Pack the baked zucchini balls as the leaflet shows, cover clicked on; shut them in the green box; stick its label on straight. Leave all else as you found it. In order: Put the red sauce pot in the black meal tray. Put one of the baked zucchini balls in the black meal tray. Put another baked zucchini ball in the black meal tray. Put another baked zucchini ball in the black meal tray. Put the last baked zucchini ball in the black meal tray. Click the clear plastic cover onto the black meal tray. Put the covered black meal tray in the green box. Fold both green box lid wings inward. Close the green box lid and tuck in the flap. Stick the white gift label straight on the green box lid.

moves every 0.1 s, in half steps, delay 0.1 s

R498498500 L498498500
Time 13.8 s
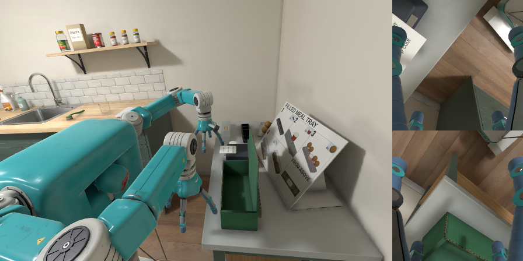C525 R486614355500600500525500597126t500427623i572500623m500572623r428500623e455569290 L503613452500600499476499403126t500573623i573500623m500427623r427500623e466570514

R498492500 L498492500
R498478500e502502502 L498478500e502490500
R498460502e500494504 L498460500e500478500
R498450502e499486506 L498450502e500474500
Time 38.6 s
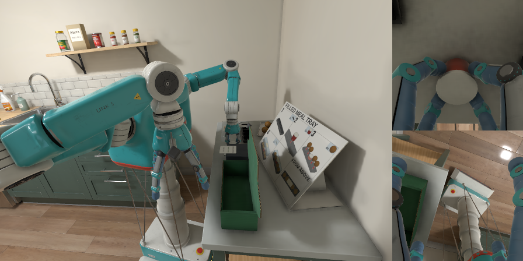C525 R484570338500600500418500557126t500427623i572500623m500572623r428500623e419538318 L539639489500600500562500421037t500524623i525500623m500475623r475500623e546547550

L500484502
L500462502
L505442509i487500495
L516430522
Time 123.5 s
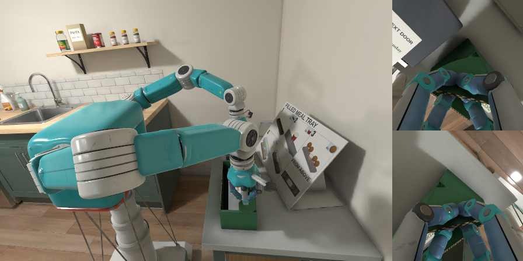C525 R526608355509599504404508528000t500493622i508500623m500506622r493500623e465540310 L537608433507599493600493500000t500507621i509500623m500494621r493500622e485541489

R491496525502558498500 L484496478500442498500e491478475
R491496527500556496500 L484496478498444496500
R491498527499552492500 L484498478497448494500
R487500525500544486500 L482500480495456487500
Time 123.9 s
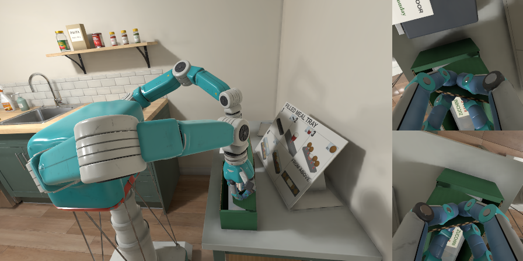C525 R524608359512599500425509566000t500493622i508500623m500506623r493500623e465536313 L534608429512599496590491542001t500508621i509500623m500494621r493500622e483535485

R484504520500534480500 L480504484494466479500
R480510516499522474500 L477508489495478473500
R478512514498510468500 L475512493494488467500
R475518511496502463500 L472516495494496463500
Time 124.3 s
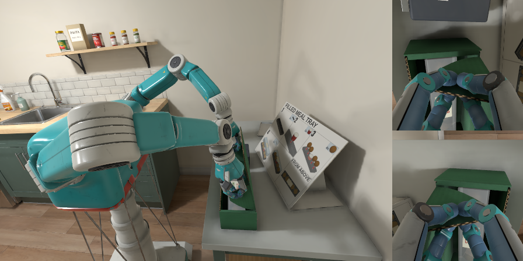C525 R522610362528596495445520581000t500492622i508500623m500506623r494500623e463531315 L531611427529596497575480563001t500508621i509500623m500494621r493500621e480528482

R475520509494500461500 L472520499494500461500e464456460
R475522507494498463500 L474522499496502461500e471470456
R479526508494496463500 L476526499496502463500e488492466
R481528508494496461500e521548490 L478530500496504463500e524530505
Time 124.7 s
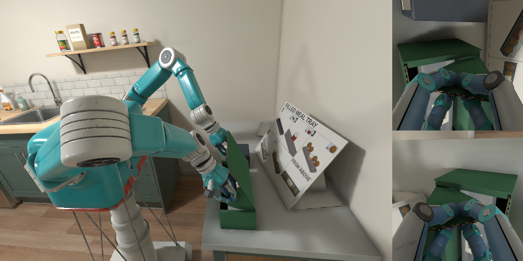C525 R517615363554584491455537581000t500493622i508500623m500506623r494500623e461529314 L526615427555583494565462565001t500508621i509500623m500494621r494500621e473519476

R483528508494498463500e528574481 L480530496496504463500r532500470e564586559
R489520509496498467500e526574485 L487522494495502469500e568608572
R493514507497498475500e519562490 L492516495497502475500e549594552
R495506506498498486500e512536497 L494508495500502486500e524556521
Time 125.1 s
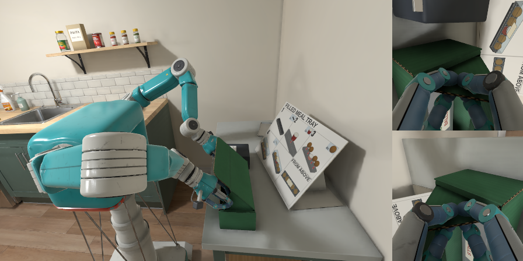C525 R515620363573567489465550579001t500492622i508500623m500506623r494500622e466542311 L524620427573568490555450567001t500508621i509500623m500494621r494500621e482533485

L496502496501502494500
L499498494
L499498494
hold
Lt500482487i469500475m499527478r527500478
Lt500493496i487500492m500512493r511500493
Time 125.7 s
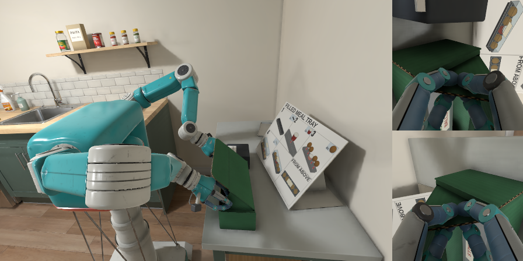C525 R515621363576564489468552579001t500492622i508500623m500506623r494500622e467546310 L523621427576564490553448567001t500508621i509500623m500494621r494500621e485539488

L496496496t500501500i501500500m500499500r499500500e505514509
L498498496t500502500i502500500m500498500r498500500e507520511
Lt500502500i503500500m500497500r497500500e505518507
Rt501523483i463501464m501466468r534501467 L500498496t500503500i504500500m500496500r497500500
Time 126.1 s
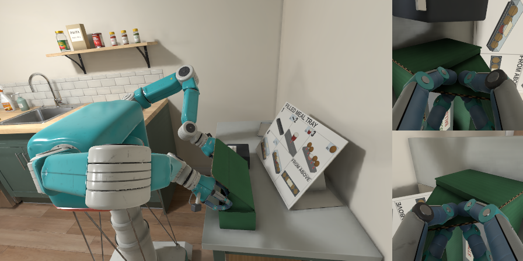C525 R515621364576564489467552579001t500492622i508500623m500506623r494500622e467546310 L523621427576565490553448567006t500511622i511500623m500492621r491500622e486541489

L498496498t500513501i514500500m500486501r487500501
Ri463501464m501466468r535501467 L482480500t500522500i519500500m500477501r481500501e502508516
Ri463501464m501466468r535501467 L461462504502502498500t500522500i515500500m500482501e502510532
Ri463501464m501466468r535501467 L446448514514514498500t500512500i510500500m500490501e497500542
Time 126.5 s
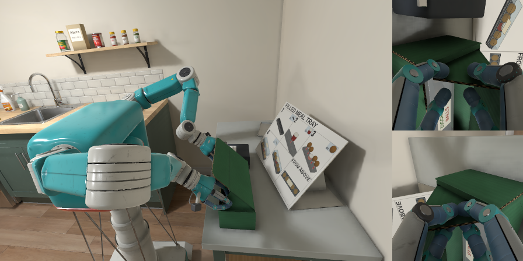C525 R515621364576564489467552579000t500493622i508500623m500506623r494500622e467546310 L520619427576564490554448566038t500528623i525500623m500476622r478500623e486543491

Ri463501463m501466468r535501466 L441436520532530498500t500500501e488474539
Ri463501463m501466468r535501466 L447432510547542497500t500495500i501500500r497500500
Ri463501463m501466468r535501467 L453430493553550496500t500495500
Ri463501463m501466468r535501466 L461436471557552496500r499500500
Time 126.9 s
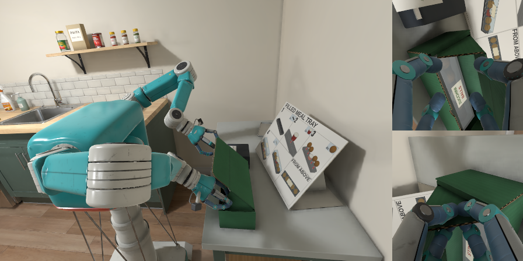C525 R515620364576564489467552579000t500493622i508500623m500506623r494500623e467546310 L509605429574566488565433535048t500531623i531500623m500470623r471500623e483537498

Rt501522483i463501463m501466468r535501467 L471444456557554496500e463430452
Rt501522483i463501463m501466468r535501466 L478452441557554496500
Rt501522483i463501463m502466468r535501467 L485456432557554496500
Rt501522483i463501463m502466468r535501466 L499464423557554496500
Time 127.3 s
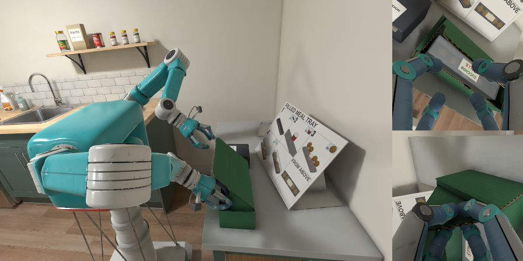C525 R515621364576564489467552579000t500493622i508500623m500506623r494500623e467546310 L503594419571569488565428476046t500530623i530500623m500470623r470500623e476522489

Ri463501463m502466468r535501467 L511474419557554494500
Ri463501463m502466468r535501467 L520492428549546495500
Ri463501463m502466468r535501467 L527508443541538496500
Ri463501463m502466468r535501467 L528518465524524499500
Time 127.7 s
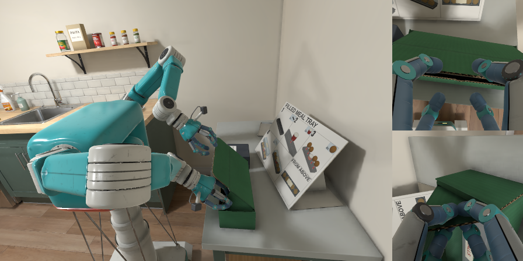C525 R515620364576564489467552579000t500493622i508500623m500506623r494500623e467546310 L505591402569572490546446430046t500530623i530500623m500470623r470500623e472519474

Ri463501463m502466468r535501467 L526524481
Rt501522484i462501463m502466468r535501467 L519520492
Rt501522484i462501463m502466468r535501467 L512514497
Rt501522484i462501463m502466468r535501467
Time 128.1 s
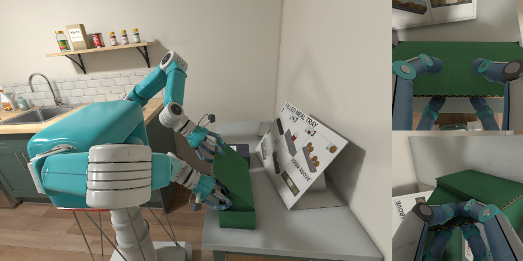C525 R515621364576564489467552579000t500493622i508500623m500506623r494500623e467546310 L511596398568572491541451423046t500530623i530500623m500470623r470500623e474523468

Rt501522483i462501462m502466467r535501466 L500500500
Rt501522483i462501462m502466468r535501466
Rt501522484i462501462m502466468r535501466
Rt501518488i467501472m502471476r530501475 Lt500498500i497500500m500503500r503500500
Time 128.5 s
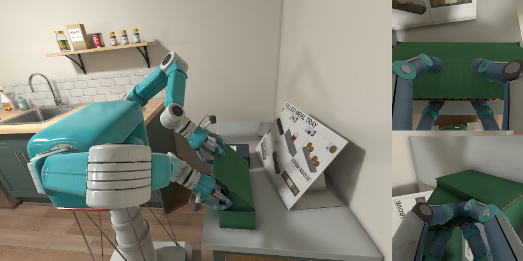C525 R515621364576564489467552578000t500493622i508500623m500506623r494500623e467546310 L511596398569572490541451423046t500530623i530500623m500470623r470500623e474524468

Rt500507496i485501491m501487492r513501492e500508496 L498498504t500496500i495500500m500505500r504500500
R498498502t500499500i501500500m500501500r499500500 L497498506i495500500m500505500r504500500e496492502
Rt500498500i502500500m500502500r498500500e501516494 L495496508t500496500i495500500m500505500r505500500
R500498500t500497500i503500500m500503500r498500500 L493496507t500496500i495500500m500505500r505500500
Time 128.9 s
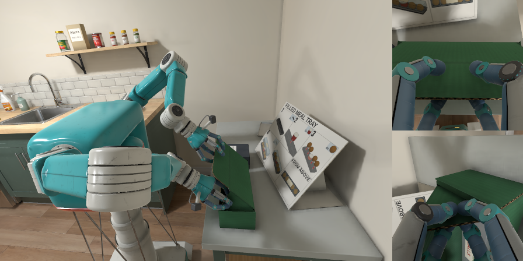C525 R515620364576564489467552578004t500491623i510500624m500508623r491500623e467547310 L511596399569572490541451423038t500526623i526500623m500475623r474500623e474524468

Rt500497499i504500499m500504499r497500499e499514492 L495498506t500496500i495500500m500505500
Rt500489500i512500499m500513500r488500499 L495496506t500496500i495500500m500505500r505500500
R496496502t500487500i513500499m500513500 L495496506t500496500i499500500m500505500r505500500
R490490503t500492501i512500500m500509501r491500501e498508496 L495496506t500496500i501500500m500505500r505500500
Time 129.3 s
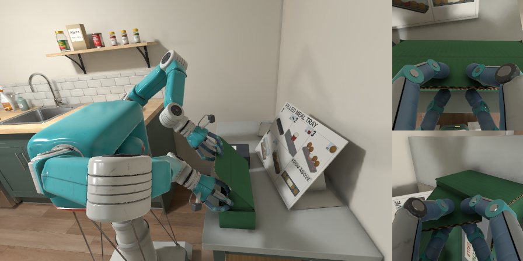C525 R515621364576564489467552578018t500483622i516500623m500515622r485500622e467549308 L510596400569572490541451423028t500521623i521500623m500480623r479500623e474523469

R477478504t500499501i504500501r496500501e494512485 Lt500498500m500505500r505500500
R468470502i499500501e492510485 Lt500501500m500505500r505500500
R462466502e490508483 Lm500505500r505500500
R460466498 Lm500506500r505500500
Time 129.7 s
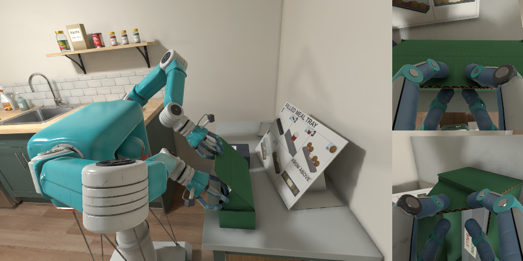C525 R509616365576564489467552578028t500479623i523500623m500521623r479500623e466551306 L510596401569572490541451423022t500521623i522500623m500486623r485500623e474522469

R467472474500500502500 Lm500506500r505500500
R476480447502500504500 Lm500506500r505500500
R490502424507498513500 Lm500506500r505500500
R506520410509496523500e404490421 Lm500506500r506500500
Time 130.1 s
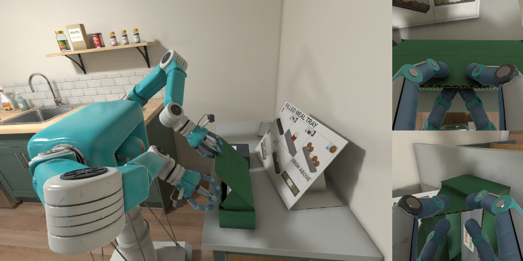C525 R503612357574567490465551579028t500480623i521500623m500521623r479500623e459549298 L510596401569572490541451423017t500522623i523500623m500492624r490500624e474522469

R527514421512494538500 Lm500505499r506500500
R542492444517494546500 L498498500t500496499i494500498m500507496r506500497
R556474468521494549500 Lt500489495i484500493m500517488r516500489
R566464487521492549500e526496519 Lt500486493i480500490m500521485r520500485
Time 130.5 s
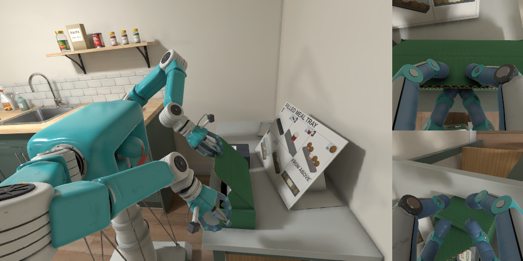C525 R510614342551586501450529582028t500480623i521500623m500521623r479500623e442545286 L510596401569572490541451423012t500520623i521500623m500495624r493500624e474522469

R570462506519492546500 Li484500492
R577472529518492540500 Lt500491496i486500493m500522484r522500484
R589482550514494534500 Lt500490495i483500491m500525480r525500481
R586498560511494527500 Lt500489494i482500489m500527478r527500479
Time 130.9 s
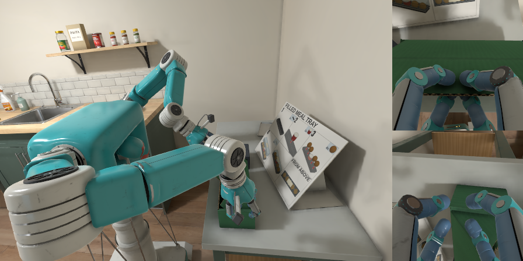C525 R526607346521596517441499581028t500480623i521500623m500521623r479500623e453545294 L510596401569572490541451423003t500512620i513500620m500496623r494500623e474523469

R576510561509496523500 Lt500490494
R555510548506498517500
R535506532503500508500
R517502514 Lt500489493i481500487m500529476r528500477
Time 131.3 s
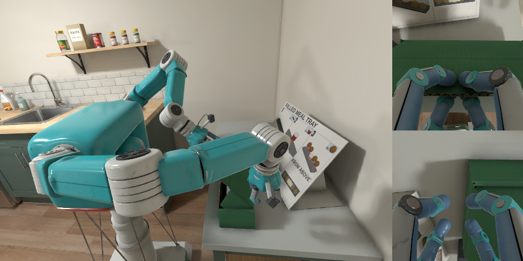C525 R540609358504597523439484578028t500480623i521500623m500521623r479500623e471552314 L510596401569572490541451423002t500511619i512500620m500496623r494500623e474523469

R504498502500500500500
R500496500500500500500 Lt500491495i482500489m500527478r526500479
hold
hold
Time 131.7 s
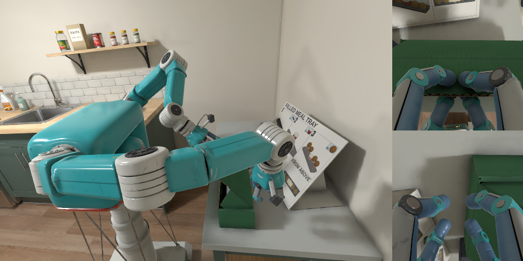C525 R542610359503597524440483578028t500480623i521500623m500521623r479500623e474554318 L510596401569572490541451423002t500511619i512500620m500496623r494500623e474523469

R503500528t500505500i495500500m500496500r504500500
R509506561m500495500r505500500
R514510588t500501499i498500499m500499499r501500499 Lt500490494i481500487m500529476r528500477
R515516598t500506497i490500496m500491496r509500496 Li483500489m500527478r526500479
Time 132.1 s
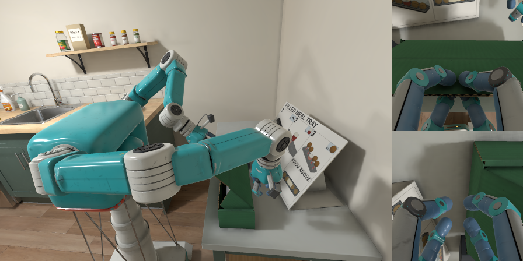C525 R544611368503597524440483578021t500484623i518500624m500518623r482500623e476555323 L510596400569572490541451423002t500511619i512500620m500496623r494500623e474523469

R515526598t500501500i498500500m500498500r502500500 Li481500487m500529476r528500477
R514534588t500505499i494500498m500494498r506500498 Lt500491495i483500489m500527478r526500479
R511542566t500508496i488500494m500488494r512500494
R507544543t500498501i502500501m500502501r498500501 Lt500490494i481500487m500529476r528500477
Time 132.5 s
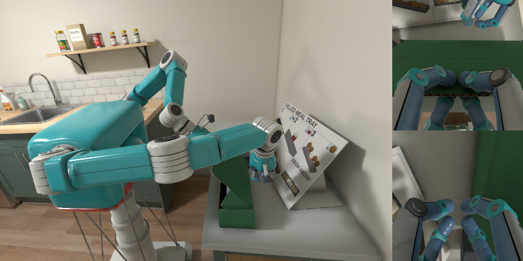C525 R547618388503597524440483578012t500487622i512500622m500513621r487500621e481560341 L510596401569572490541451423002t500511619i512500620m500496623r494500623e474523469

R503538527m500505503 Lt500487492i478500484m500531472r531500473
R498528516
R493520507 Lt500486490i476500482m500533469r532500471
R490514503 Lt500488492i478500484m500532472r531500473
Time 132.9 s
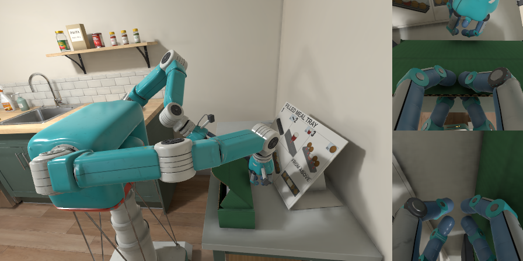C525 R548626393503597524440483578017t500485623i514500623m500515623r485500622e482566349 L510596401569572490541451423001t500511619i512500620m500496623r494500622e474523469

R492508501 Lt500492495i483500489m500527478r526500479
R494504501
hold
R496498500i501500500
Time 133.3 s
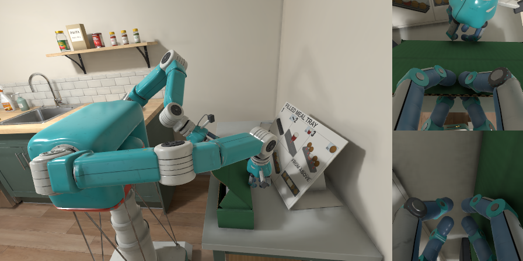C525 R547628394503597524440483578018t500484623i515500623m500515623r485500623e482567347 L510596401569572490541451423002t500511619i512500620m500496623r494500622e474523469

Li482500488
Ri502500501
hold
Ri503500501 Le515518508
Le528536517
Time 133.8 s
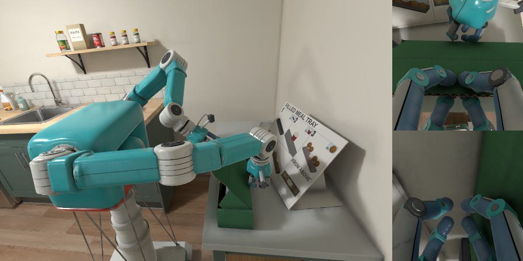C525 R546629394503597524440483578018t500484623i515500623m500515623r485500623e482567347 L510596401569572490541451423002t500511619i512500620m500496623r494500622e474523469

Le532546520
Ri501500500 Le530548517
Ri499500500 L494502501499500490500t500489493i479500485m500530473r529500475e521538506
Ri499500500 L488510503497502475500t500487491i476500482m500533469r532500471
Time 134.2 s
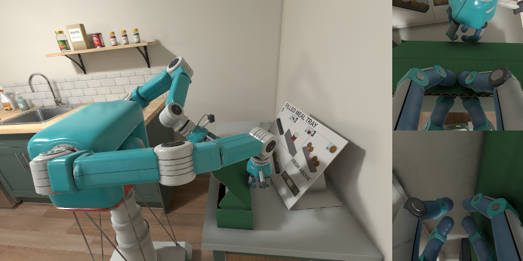C525 R546629394503597524440483578018t500484623i516500623m500515623r485500623e482567347 L510596400568572490541451423002t500511619i512500620m500496623r494500622e480531473

L484516502496502467500t500485489i473500479m500535465r534500467
L484520502494500463500
L486526502494500463500
L492532501496500463500
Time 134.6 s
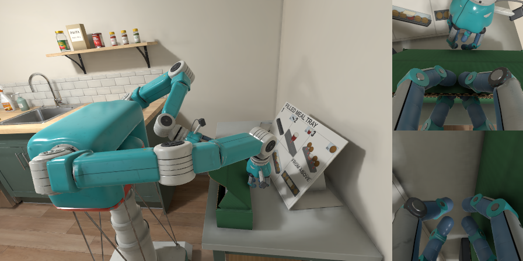C525 R546629394503597524440483578018t500484623i516500623m500515623r485500623e482566347 L508599401582555488529441425002t500511619i511500620m500496623r495500622e481535469

L498536500496500465500
Ri502500500 L502538498496502467500
L510540499496502467500
Ri507500502 L518542498495500469500t500485489i474500479e507566471
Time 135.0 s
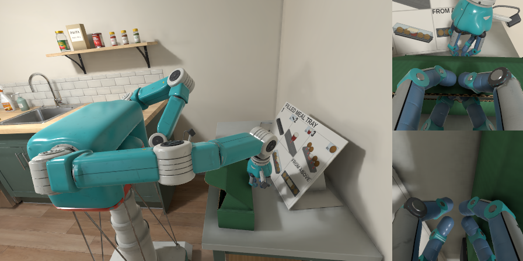C525 R547628393504597524440484578017t500484623i511500621m500515623r485500623e482566347 L506605401594532486512433427001t500510618i511500619m500496623r495500622e480542459

Ri508500503 L528542497495500473500e510576481
Ri510500504e500500498 L533540496495500473500e511576489
Ri511500504m500502501 L527528497498500478500e509558493
Ri512500504 L516516500
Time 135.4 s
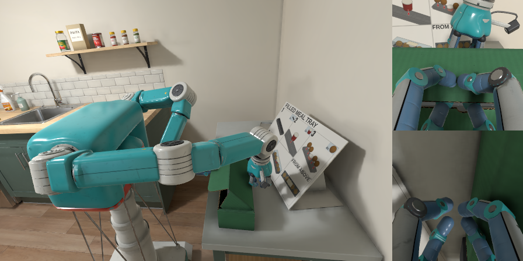C525 R547628393504597524440483578017t500484623i510500621m500514623r485500623e482566347 L509612400598509485496429430001t500509617i512500618m500495623r494500623e482556454

Ri513500504 L512510501
Ri514500505m500502501
Ri515500505m500502501
Ri516500505 L514508500502500504500
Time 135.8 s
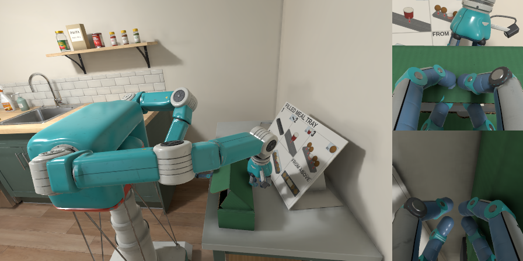C525 R547628393504597524439483578017t500484623i511500621m500515623r485500623e482566347 L510613400599503485491429430001t500509617i512500618m500494623r494500623e482560453

Ri516500504m500502500 L516508500502500502500
Ri517500504 L518510500502502502500
Ri517500504 L520510500502502502500
Ri518500504 L520510500
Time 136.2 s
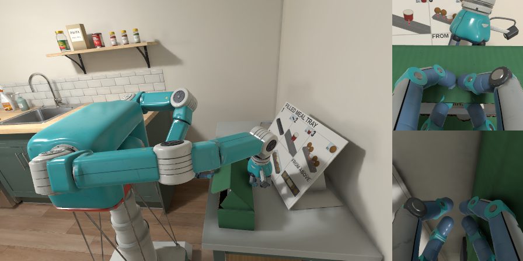C525 R547628393504597524439484578018t500484623i512500622m500516623r485500623e482566347 L511613400599500484489429431002t500509617i512500618m500494623r494500623e482560453

hold
Ri519500505 L512512501503500506500
Ri520500505 L512512501
hold
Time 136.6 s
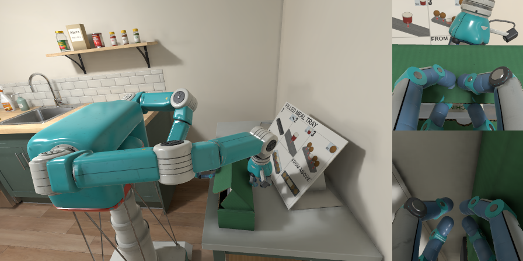C525 R547628393504597524439484578018t500484623i512500622m500516623r485500623e482566347 L512613400599498483487429431002t500509617i512500618m500494623r494500623e482561453

Ri520500505
Ri521500505 L506504503504500515500
L497492506506500523500e501462512
Ri521500504m500499500 L491484507507500527500e498446514
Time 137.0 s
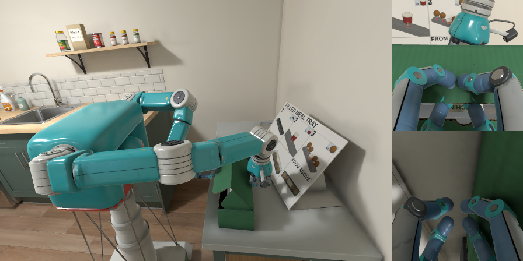C525 R547628393504597524439483578019t500484623i514500623m500517623r485500623e482566347 L511613400599499483488429431002t500509617i512500618m500494623r494500623e482560453

L485480506505502525500e498452516
L483482504504502519500e497460512
Ri511500501 L485486504503500512500e494468503
R499486494i505500500 L490490503503498508500e494478499
